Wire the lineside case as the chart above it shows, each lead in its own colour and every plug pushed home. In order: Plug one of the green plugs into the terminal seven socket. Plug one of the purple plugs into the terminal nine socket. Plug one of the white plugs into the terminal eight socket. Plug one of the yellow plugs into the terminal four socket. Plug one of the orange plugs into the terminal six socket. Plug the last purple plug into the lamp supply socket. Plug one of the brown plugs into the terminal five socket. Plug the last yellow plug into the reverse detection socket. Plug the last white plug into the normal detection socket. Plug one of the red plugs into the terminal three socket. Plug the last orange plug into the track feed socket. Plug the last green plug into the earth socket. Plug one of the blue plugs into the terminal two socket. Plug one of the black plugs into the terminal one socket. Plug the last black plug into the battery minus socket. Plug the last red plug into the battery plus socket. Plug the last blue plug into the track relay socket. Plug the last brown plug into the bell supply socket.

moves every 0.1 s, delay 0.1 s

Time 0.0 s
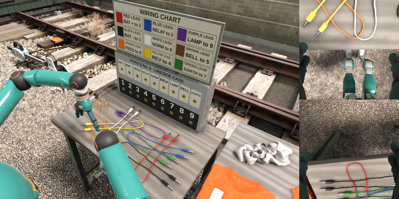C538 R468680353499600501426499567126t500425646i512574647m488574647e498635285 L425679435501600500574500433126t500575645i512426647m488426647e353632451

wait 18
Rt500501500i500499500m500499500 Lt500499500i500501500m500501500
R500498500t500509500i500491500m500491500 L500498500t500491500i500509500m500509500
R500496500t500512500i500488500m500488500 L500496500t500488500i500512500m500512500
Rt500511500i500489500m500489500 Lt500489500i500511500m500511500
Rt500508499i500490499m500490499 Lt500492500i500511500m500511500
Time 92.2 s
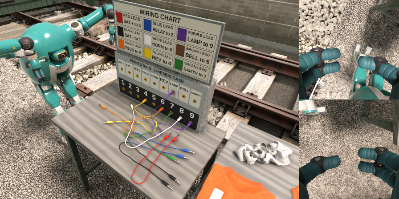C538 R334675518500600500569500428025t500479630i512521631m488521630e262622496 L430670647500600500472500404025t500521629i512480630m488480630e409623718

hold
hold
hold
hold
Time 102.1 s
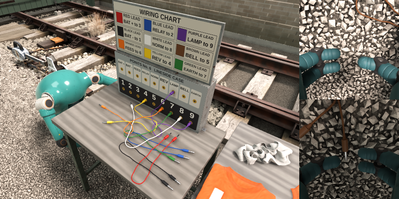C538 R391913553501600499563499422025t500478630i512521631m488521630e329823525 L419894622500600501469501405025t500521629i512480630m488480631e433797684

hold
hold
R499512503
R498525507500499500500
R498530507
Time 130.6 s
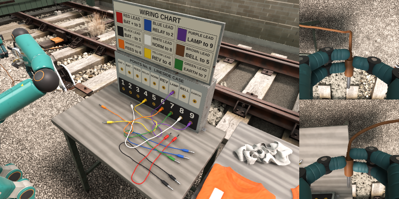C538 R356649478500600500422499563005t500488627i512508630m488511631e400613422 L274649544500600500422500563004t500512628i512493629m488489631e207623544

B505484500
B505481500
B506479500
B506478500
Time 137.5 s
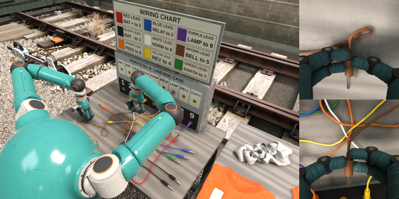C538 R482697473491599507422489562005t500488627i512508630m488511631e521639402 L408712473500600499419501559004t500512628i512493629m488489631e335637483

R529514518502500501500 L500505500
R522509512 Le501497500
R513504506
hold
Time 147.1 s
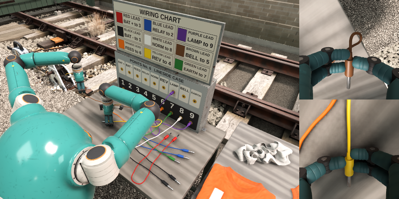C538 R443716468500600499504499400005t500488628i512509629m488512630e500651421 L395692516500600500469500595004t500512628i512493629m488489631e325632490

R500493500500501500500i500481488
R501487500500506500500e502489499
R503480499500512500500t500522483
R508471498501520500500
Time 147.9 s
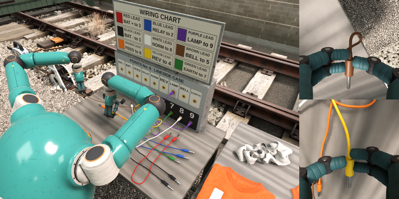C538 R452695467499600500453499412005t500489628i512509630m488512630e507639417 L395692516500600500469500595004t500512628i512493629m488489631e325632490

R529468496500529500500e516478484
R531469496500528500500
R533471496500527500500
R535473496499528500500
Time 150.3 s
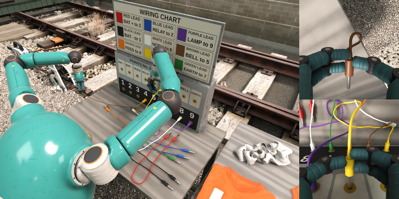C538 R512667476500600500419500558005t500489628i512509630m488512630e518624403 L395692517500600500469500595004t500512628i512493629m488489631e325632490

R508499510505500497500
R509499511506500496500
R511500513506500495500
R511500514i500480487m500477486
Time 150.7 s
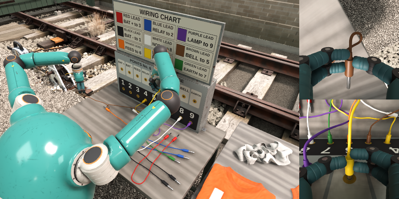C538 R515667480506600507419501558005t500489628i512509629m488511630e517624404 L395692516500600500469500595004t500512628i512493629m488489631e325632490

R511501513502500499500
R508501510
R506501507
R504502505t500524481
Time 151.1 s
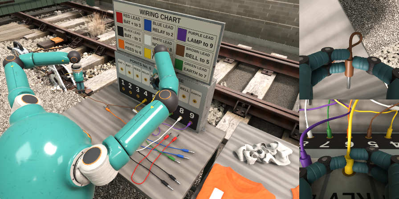C538 R516666482506599508418501558005t500488629i512508629m488511631e516624405 L395692516500600500469500595004t500512628i512493629m488489631e325632490

R502502502
R501502500
R500502499
hold
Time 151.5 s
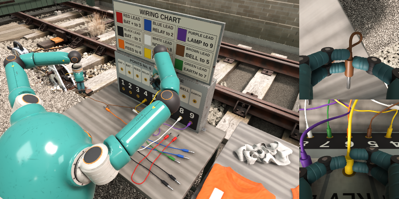C538 R516666482507599509419500558005t500488629i512509629m488511631e517624404 L395692516500600500469500595004t500512628i512493629m488489631e325632490

hold
R500501500499500501500t500523481 L501495494
Rt500517487i500487492m500484490 L501489488
R499498498500500500500t500504496i500500498m500497496e500495499 L502487483
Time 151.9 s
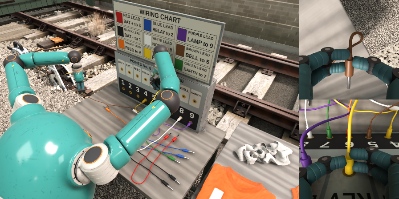C538 R516666482506600508419500558005t500488629i512508629m488511631e517624404 L395691515500600500469500595004t500512628i512493629m488489631e325632490

R497493497t500493500i500509501m500506499 L504488478
R491485493t500492501i500510501m500507499 L506489472
R485480491500498500500t500491502i500509502m500508501 L506491467499501500500
R475485495499487500500t500496501i500504501m500504501 L508497466
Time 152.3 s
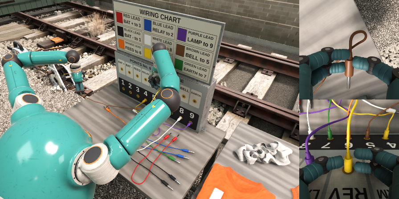C538 R512661479506600508418500557020t500481629i512517630m488517630e517620402 L397685502500600500470500595004t500512628i512493629m488489631e324630489

R466495501499475501500t500499500 L509506467
R463505506498469501500t500501500 L509512469
R463514510497468501500e488507514 L509515470
R464522514497468501500e485510517 L509519472
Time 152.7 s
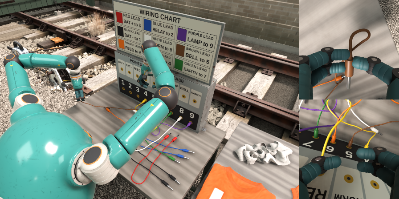C538 R499661481502600507403501523022t500480629i512519631m488519631e515620405 L401689489500600500470500595004t500512628i512493629m488489631e326631490

R466528516498469501500e484514520 L509523475
R468532517498471501500e482517521 L508528482
R470534517498471500500e480518521 L507531488499501500500
R472537518498471500500e478519519 L506530492
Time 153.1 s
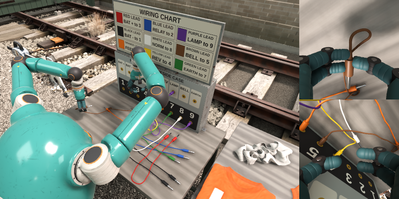C538 R484674487499600504403499477021t500480630i512519631m488519631e507626413 L405700480500600500470500596004t500512628i512493629m488489631e331635494

R476540518498471500500 L504527494
R480541518499471499500 L503522497
R485543515499473499500 L502519499
R492537512499483500500 L501513500
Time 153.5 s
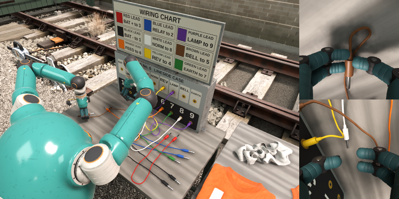C538 R473692495499600500422499437021t500480630i512519631m488519631e496636422 L407711478500600499471501596004t500512628i512493629m488489631e335642497

R497529508500493500500 L500508500
R500516504 L500505500t500483488i500513492m500516490
Lt500496497i500500498m500503497
R500500500 Lt500506501i500490501m500493500
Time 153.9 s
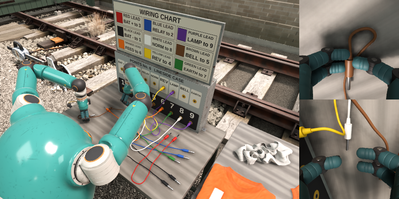C538 R472702498499600499430499429021t500480630i512519631m488519631e491643426 L407714478500600499471501596005t500513628i512492630m488489631e335644497

Lt500507502i500488501m500492500
Lt500508502i500489501m500493499
Lt500508503i500495501m500496500
Lt500508503i500499500m500499500
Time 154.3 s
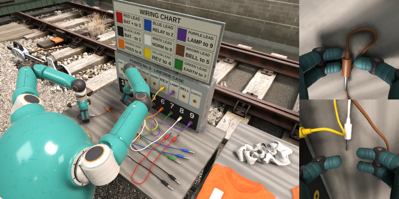C538 R472702498499600499429499429021t500480630i512519631m488519631e491643425 L407714477500600499471501596020t500517627i512481631m488481630e335645497

hold
Lt500506504i500501500m500501500
L500500501
L500497501t500505504
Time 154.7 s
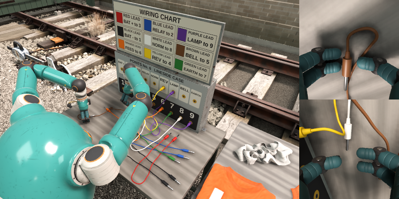C538 R472702498499600500429499429021t500480630i512519631m488519631e491643425 L407714477500600499471501596022t500520628i512481631m488481630e335644497

L500492501
L500482501
L499474501t500498500
L498472502t500496498e495481496
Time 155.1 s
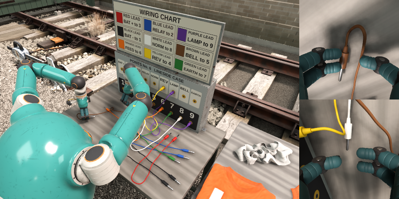C538 R472702498499600499429499429021t500480630i512519631m488519631e491643426 L407707478500600499471501596025t500524632i512481631m488481630e334641497

L496473506t500496498e493482495
L491470517
L485466527
L480468534
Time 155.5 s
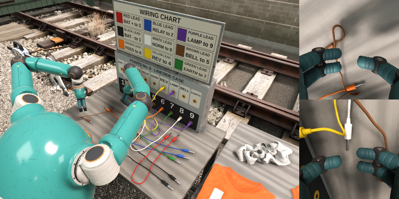C538 R472702498499600499429499429021t500480630i512519631m488519631e491643425 L404695483500600499471501596022t500520630i512481631m488481630e331635494

L478473535501500500500
L482480530
L487487522
L493494512
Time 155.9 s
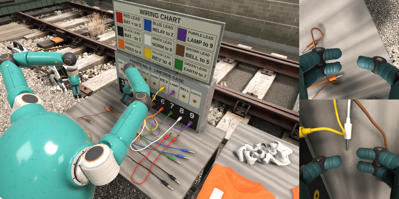C538 R472702498499600499429499429021t500480630i512519631m488519631e491643425 L395684497501600500471500596022t500520630i512481631m488481630e321628486

hold
hold
hold
hold
R503512500500505500500
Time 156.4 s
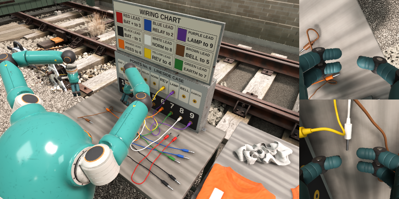C538 R472702498499600499429499429021t500480630i512519631m488519631e491643425 L394683499500600500471500596022t500520630i512481631m488481630e320627485

R505524499500509500500
R504527499500507500500
R502523500
R500518500
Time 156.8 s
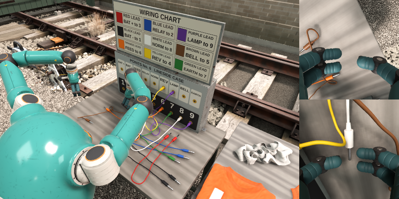C538 R474712497499600500423499436021t500480630i512519631m488519631e492649425 L394683499500600500471500596022t500520630i512481631m488481630e320627485

R500512500t500504500i500496500m500496500
R500506500t500505500i500495500m500495500
Ri500495500m500495500
Rt500503500i500495500m500495500
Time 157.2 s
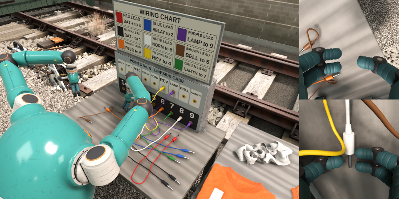C538 R473716497499600500423499436014t500484630i512515631m488515631e492651425 L394683499500600500471500596022t500520630i512481631m488481630e320627485

Rt500503500i500495500m500495500
Rt500503500i500495500m500495500
Rt500504500i500495500m500495500
Rt500504500i500499500m500495500
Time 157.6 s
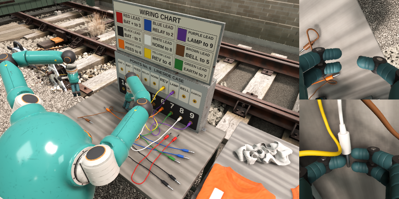C538 R473716497499600500423499436006t500487630i512510631m488510631e492651425 L394683499500600500471500596022t500520630i512481631m488481630e320627485

Rt500499500m500495500
Rt500506495i500494496m500495496
Rt500513490i500488493m500491493
Rt500518487i500485490m500488491
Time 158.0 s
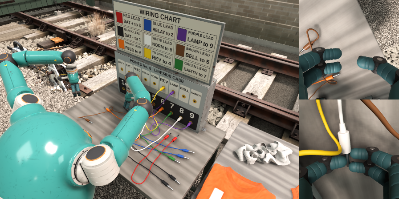C538 R473716497499600500423499436002t500489629i512508630m488507630e492651425 L394683499500600500471500596022t500520630i512481631m488481630e320627485

R499500500t500516489i500487492m500487491
R496499502t500515490i500489494m500486491
R491498504t500512493i500491496m500489494
R486499506t500511493e485496507
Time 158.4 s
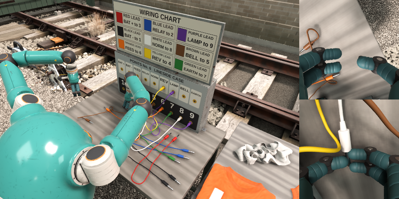C538 R472715498499600500423499436000t500490629i512507630m488508630e491651425 L394683499500600500471500596022t500520630i512481631m488481630e320627485

R482500508m500489493
R481499509
R481500508
R481500508
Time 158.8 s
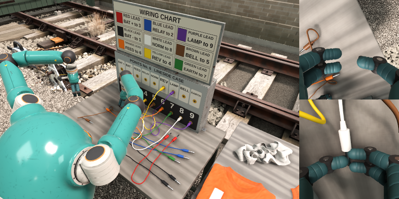C538 R465715501499600499423499436000t500490629i512506630m488508631e483650428 L394683499500600500471500596022t500520630i512481631m488481630e320627485

R481500508
R484500507
R489500505t500509494i500493496m500491495
R495500503t500503498i500498499m500497498
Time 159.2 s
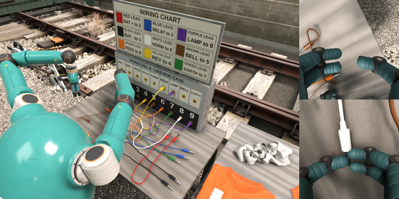C538 R457715504499600499423499436000t500490629i512506630m488508631e471651431 L394683499500600500471500596022t500520630i512481631m488481630e320627485

R498501501t500499500i500501500m500501500
R500500500t500498500i500502500m500502500
R501499500t500496500i500504500m500504500
R501496500t500495500i500505500m500505500
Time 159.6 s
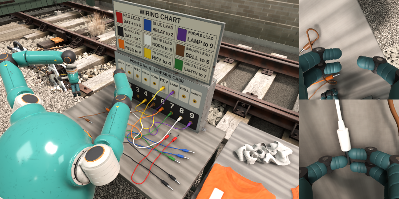C538 R456715505499600500423499436003t500489629i512508630m488509631e468651431 L394683499500600500471500596022t500520630i512481631m488481630e320627485

R500492500t500492500i500510500m500509500
R502486497t500494500
R505482494
R510480489
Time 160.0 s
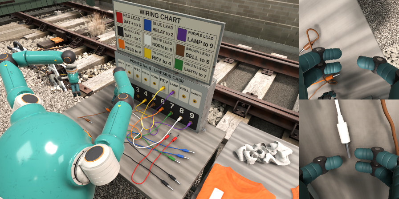C538 R457709504499600500423499436020t500481629i512517630m488517631e474648431 L394683499500600500471500596022t500520630i512481631m488481630e320627485

R512481485
R511487486e528489493
R507493490499500500500
R503497495
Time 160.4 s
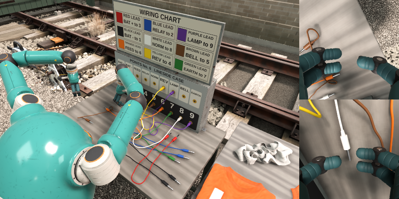C538 R462703498499600500423499436021t500480629i512518630m488518631e486643427 L394683499500600500471500596022t500520630i512481631m488481630e320627485

hold
hold
R507510498500492500500
R512520497500486500500
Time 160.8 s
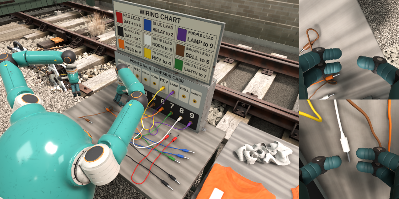C538 R463705497499600499427499432021t500480629i512518630m488518631e488644427 L394683499500600500471500596022t500520630i512481631m488481630e320627485

R511525497500488500500
R506523499500492500500
R502519499
R500513500500499500500t500505500i500496500m500496500
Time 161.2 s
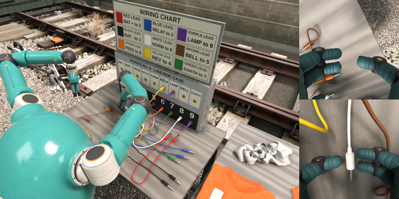C538 R466714497499600499436499423021t500480629i512518630m488518631e490649426 L394683499500600500471500596022t500520630i512481631m488481630e320627485

R500507500t500506500m500495500
Ri500495500m500495500
Rt500503500i500495500m500495500
Rt500503500i500495500m500495500
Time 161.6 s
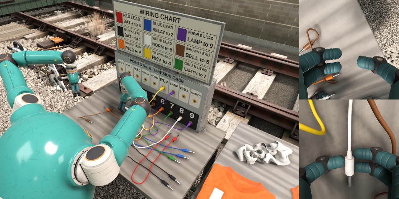C538 R466716496499600499436499423011t500486629i512513630m488514631e490651426 L394683499500600500471500596022t500520630i512481631m488481630e320627485

Rt500497500i500495500m500501500
Rt500499500i500501500m500499500
Rt500508495i500494496m500492496
Rt500519488i500487491m500485491
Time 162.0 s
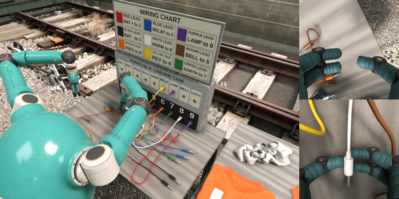C538 R466716496499600499436499423010t500484629i512511630m488513630e490651426 L394683499500600500471500596022t500520630i512481631m488481630e320627485

Rt500523482i500481487m500480487
Rt500522483i500481488m500480487
R500497500
R500493500500501500500
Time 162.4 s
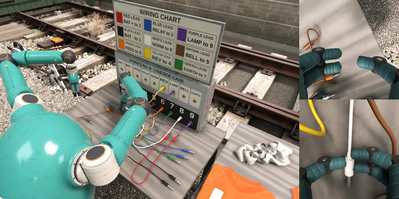C538 R466716496499600499436499423005t500488627i512509629m488511629e490651426 L394683499500600500471500596022t500520630i512481631m488481630e320627485

R500485500500505500500t500522484i500481488m500479487
R501476498500510500500
R504464494500517500500e511477495
R507456490500524500500
